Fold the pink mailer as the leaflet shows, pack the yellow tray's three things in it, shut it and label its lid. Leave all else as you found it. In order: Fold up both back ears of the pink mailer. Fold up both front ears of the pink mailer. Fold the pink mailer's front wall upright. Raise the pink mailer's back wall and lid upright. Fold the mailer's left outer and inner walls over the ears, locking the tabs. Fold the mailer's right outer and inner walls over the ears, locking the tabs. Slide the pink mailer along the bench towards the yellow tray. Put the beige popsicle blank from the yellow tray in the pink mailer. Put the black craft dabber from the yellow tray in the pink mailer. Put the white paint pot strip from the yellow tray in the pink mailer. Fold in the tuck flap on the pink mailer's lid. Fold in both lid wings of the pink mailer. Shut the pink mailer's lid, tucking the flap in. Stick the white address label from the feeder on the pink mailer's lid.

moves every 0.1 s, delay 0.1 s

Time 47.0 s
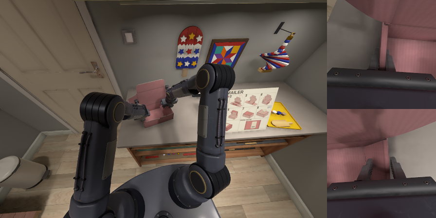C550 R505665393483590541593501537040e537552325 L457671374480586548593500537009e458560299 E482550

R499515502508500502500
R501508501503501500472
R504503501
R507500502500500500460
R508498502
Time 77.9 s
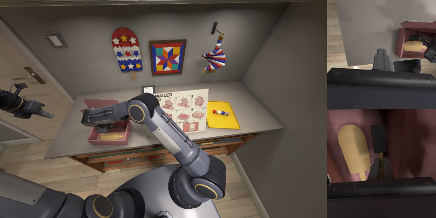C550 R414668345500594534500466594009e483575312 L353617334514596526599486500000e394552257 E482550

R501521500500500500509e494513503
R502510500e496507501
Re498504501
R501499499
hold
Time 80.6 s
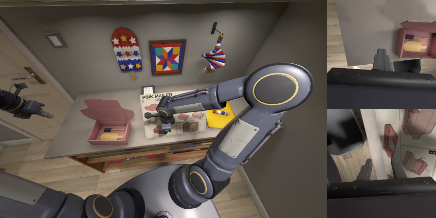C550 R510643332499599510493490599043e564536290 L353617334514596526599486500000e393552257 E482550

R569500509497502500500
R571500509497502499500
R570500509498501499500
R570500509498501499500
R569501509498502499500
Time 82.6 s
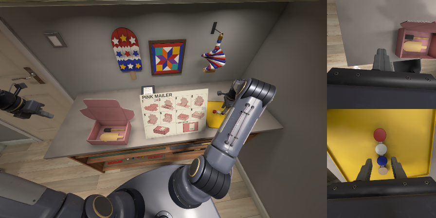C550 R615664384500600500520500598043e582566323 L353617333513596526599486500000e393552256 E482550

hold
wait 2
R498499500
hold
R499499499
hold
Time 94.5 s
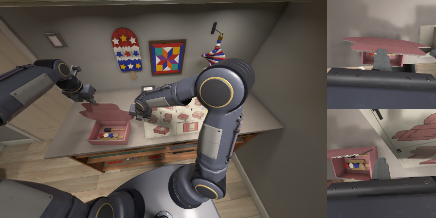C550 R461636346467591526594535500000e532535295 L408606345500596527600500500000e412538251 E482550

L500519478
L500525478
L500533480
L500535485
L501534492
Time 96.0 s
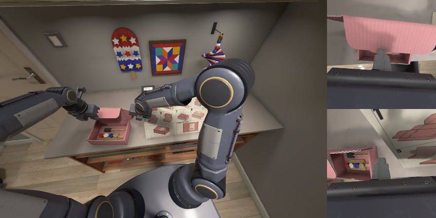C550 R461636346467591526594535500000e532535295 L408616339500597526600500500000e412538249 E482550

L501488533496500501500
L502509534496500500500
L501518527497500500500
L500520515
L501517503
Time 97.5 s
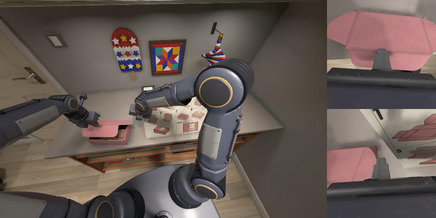C550 R461636346467591526594535500000e532535295 L408633327500598521600500500000e411538247 E482550

L501478514
L498476516500500499500
L483476519502500496500
L465478520503500493500
L451485517503500491500
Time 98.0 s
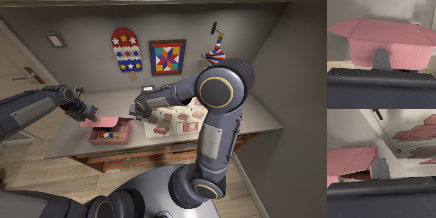C550 R461636346467591526594535500000e532535295 L403622336504597522600496500000e409540250 E482550

L444495513502500490500
L443504510502500489500
R500499499 L445511509502500489500
R498499501 L457524510501499489500
R496499502 L470535511501499490500
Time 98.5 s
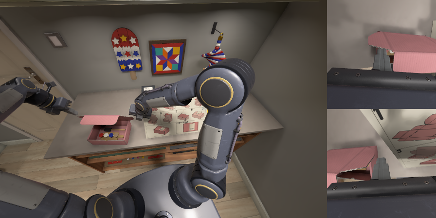C550 R461636346467591526594535500000e532535295 L372624343525593525597474500000e395553261 E482550

R497499501 L483534510501500492500
L492524507500500495500
R501499499500500500500 L499512503
L501504500
hold
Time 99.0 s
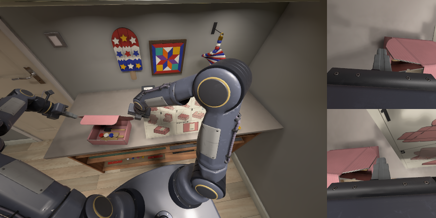C550 R460636346467591526594534500000e531535295 L367636346533591525594466500000e388562267 E482550

hold
hold
hold
L502498500
hold
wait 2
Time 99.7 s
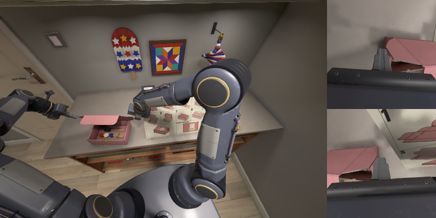C550 R460636347467591526594534500000e531535296 L367636346533591525594466500000e388562267 E482550

R498499499 L506499499
R494499499 L509499499
R492500499 L511499499
R493500499 L509499499
R495501496 L507500496
R497502492 L506502492
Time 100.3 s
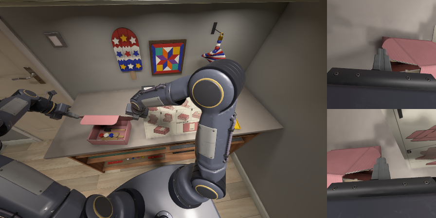C550 R456636346467591526594534500000e528536296 L370636346532591526594467501000e390560266 E482550

R496504488 L508504488
R494504485 L509505486
R491505483 L513505484
R487505482 L516505483
R482504483 L521504483e502491485
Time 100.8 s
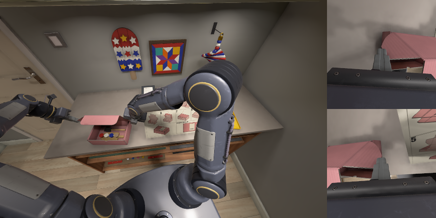C550 R454639339468591526594534500000e524535292 L373639339532591526594467501000e391556260 E482550

R478503485 L524503484e504490485
R473501489 L529502488
R472501493 L531501493
R482500497 L520500497
L508499499
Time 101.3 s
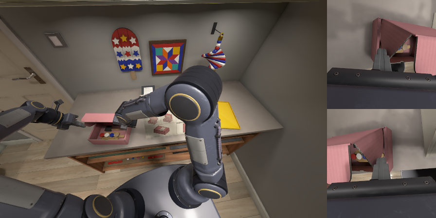C550 R441640334467591526594534500000e514538290 L386641334532591526594466500000e394551255 E482550

hold
hold
hold
R501505496 L505504496
R501510493 L508510493
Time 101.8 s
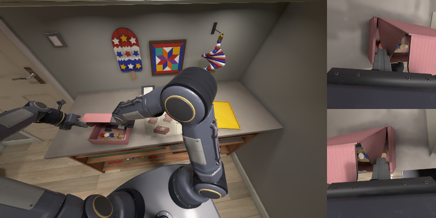C550 R440642333467591526594534500000e513538290 L388642333533591526594466500000e394550254 E482550

R501516491500500497500 L506515491500500502500
R501520491500500494500 L503519490500500505500
R502522492500500493500 L500521491500500507500
R504520493500500493500 L498519493500500507500
R507511496500500495500 L495511496500500505500
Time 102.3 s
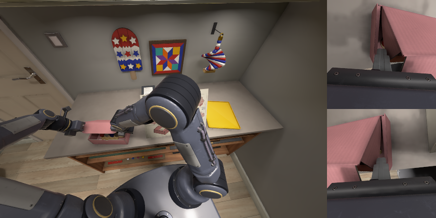C550 R441652329476594526597525500000e504541288 L388651329525593526597474500000e395550254 E482550

R509503498 L493504497500500504500
R507500499500500499500
L499499499
R501499499
hold
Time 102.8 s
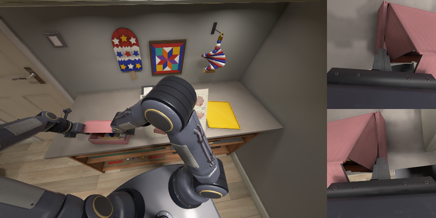C550 R443653328478594526597522500000e504541287 L386652328522594526597478500000e395550254 E482550

R503498499
R511491500500500503500
R518482500500498504519
R519470501501488501500
R513461502502476497540
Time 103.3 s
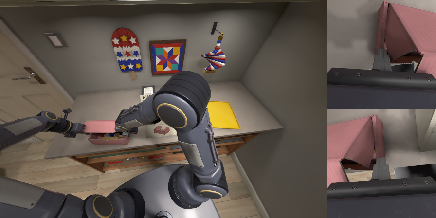C550 R449643329473593524596524512000e515537288 L386652328522594526597478500000e395550254 E482550

R506458504503468493540 L501499500
R499460504504465491540
R494464504504464490540
R490467504504463490531
R479479504503462491500
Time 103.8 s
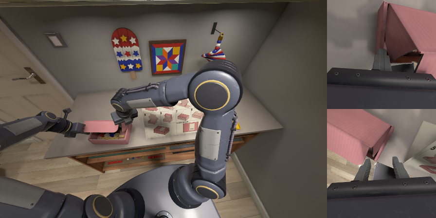C550 R447625331476596515575509565063e528536296 L385652328522594526597478500000e395550254 E482550

R467489505502461492500
R459498506501463493500
R457502506501463494500
R459509505501464494500
R466515503501470495500
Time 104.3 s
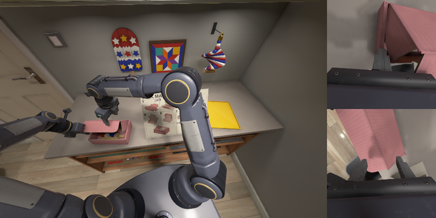C550 R426624334484599502516500599066e509549309 L386652328521594526597478500000e395550254 E482550

R480521500500482498500
R494524497 L500498499
R501525494 L490492498500500497500
R502526492 L479485498500500495500
R501528493 L475483497500500494500
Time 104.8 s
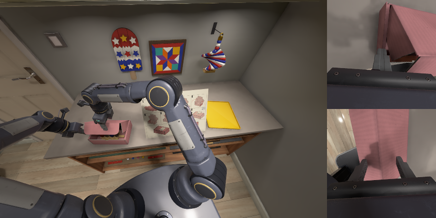C550 R421638332486599500500500600066e502555312 L379649328526593526596473500000e393551253 E482550

R501525495 L479486498500500495500
R502516497 L487491498500500497500
L496496499
hold
R502501500
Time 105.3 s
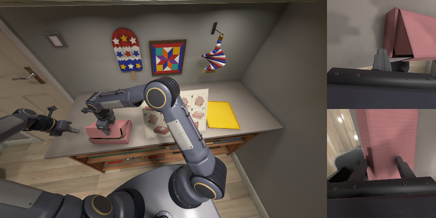C550 R421644331485599500500500600066e500557312 L374646327530592526595469500000e391553253 E482550

R502501500501500499488
R501502501504500499500
R501504502507501500500
R501505500510501501500
R501507500513502500500
R501509498514502500500
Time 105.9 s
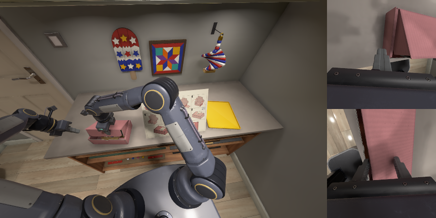C550 R421646331486598512501488599055e498554307 L374646327530592526595469500000e391553253 E482550

R501511496514502500512 L501499500
R501512495513502500500
R501512494508501500500
R502511492491499500500
R502509491473497500500
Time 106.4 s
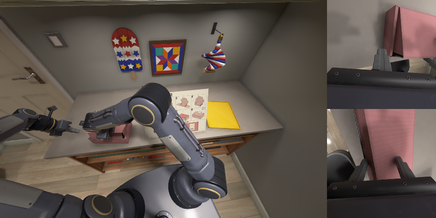C550 R421652329487594531503469595067e493553300 L375646327530592526595469500000e391553253 E482550

R502508494468496500500
R502508496473496501500
R501506497483497501500
R502502498493500500500 L503499500501501500530
R504490499500506499500 L510498507504504503500
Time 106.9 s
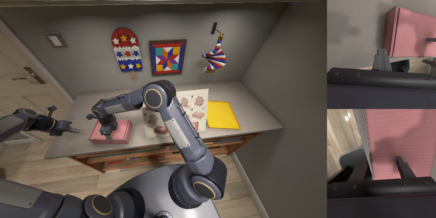C550 R421655327486599490499510599067e498563317 L375646327530592526595469500000e391553253 E482550

R509479496504512499495 L520498517508508507500
R520473483504520502500 L532497528513512511500
R532475467503527504491 L541497537518516514500
R539478458503531506500 L546497541520519516500
R540481455502532506486 L547497543520519517500
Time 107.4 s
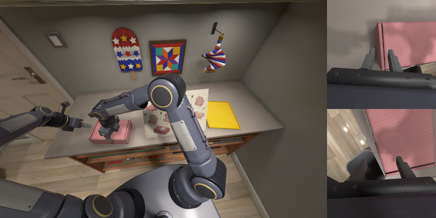C550 R431645318482598501532505595063e510544302 L389645341520589541596489475030e395550254 E482550

R540482455501532506500 L548497543520519517500
R541482455502532506495 L550497544520519517500
R542481455502533507500 L550497544521519517500
R542481454502533507495e544485455 L550499544521519517500
R542482456502532506500 L549501542520519516500
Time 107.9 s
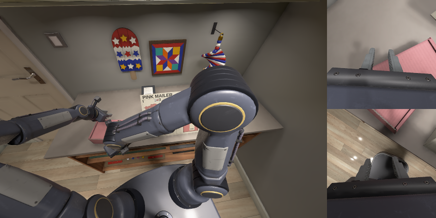C550 R452635294474595518579510561043e531531276 L414644365513575565579532447030e401551268 E482550

R542482456502533506495 L551504543520520516500
R540482457502531506500 L549506542520519517500
R538483460502529505500 L549508541520518517500
R531487468501523504500 L550509541520519517500
R521491478501516503500 L547511539520518516500e524530541
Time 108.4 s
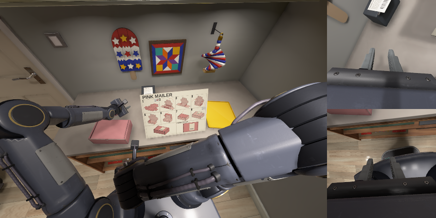C550 R473626272478591535598519511038e551530266 L441647388521552583542572444030e416559292 E482550

R510495488501509501500 L545512538519517515500
R503498495500503500497 L544511535518517514500
R500500498500500499497 L536508527514513512500
R500500499500500499497 L524505518510509508500
L512502509506505504500
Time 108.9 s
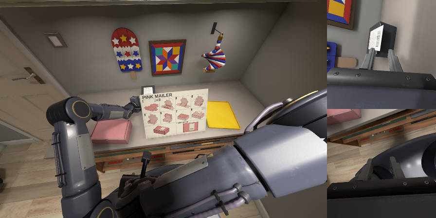C550 R477625268481591538598521500036e552530265 L464652406536532588506593464030e426574307 E482550

L502501503
hold
hold
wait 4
R500500498 L499500499
R499500498
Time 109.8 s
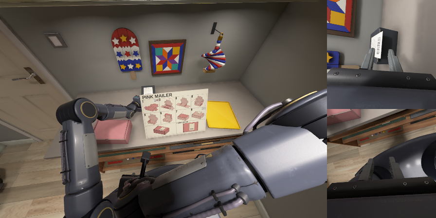C550 R477625268481591538598521500035e552530265 L465653407537531588504594465030e426576308 E482550

hold
hold
hold
L504503511
L507507522500500500488
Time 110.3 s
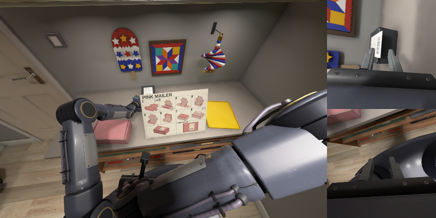C550 R477625268481591538598521500035e551530265 L465653409537531588505594465030e426577309 E482550

L509506524
L508500520500500500483
L506496512
L502495503
L500496499
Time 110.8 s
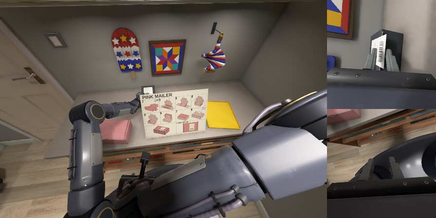C550 R477625268481591538598521500035e551530265 L468654418537531588504594465013e428583312 E482550

hold
hold
L500499499500500500487
hold
hold
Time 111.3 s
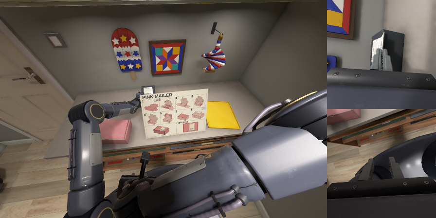C550 R477625268481591538598521500035e551530265 L468653418537530588504594466000e428583312 E482550

hold
hold
hold
L501488497500500501500
L499473494501500501500
L492461480503500500500
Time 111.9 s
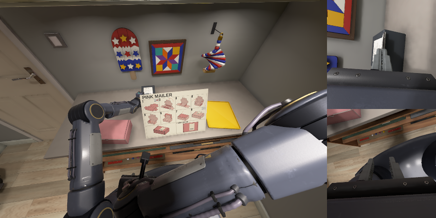C550 R477625268481591537598521500035e551530264 L468650418537530588504594466000e428578309 E482550

L483460466504501500500
L475470453504502500500
R499500501 L469480445504502500500
R492501511499500499500 L467486440503503500500
R484502523497499498500 L467489439503503500500
